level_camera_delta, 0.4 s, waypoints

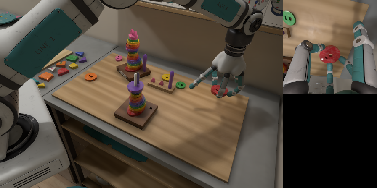R 303 447 566, 1 100 0, 25 0 -97, 54, tips 0 -35 146, 94 -31 144, 21 28 146, -20 28 146, -99 -33 140. Base. Camera 570, 2 65 76, 100 -3 0

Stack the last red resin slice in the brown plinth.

R466464496500435501485t500509497i500500500m495492497r505494497l500500500 B500500500
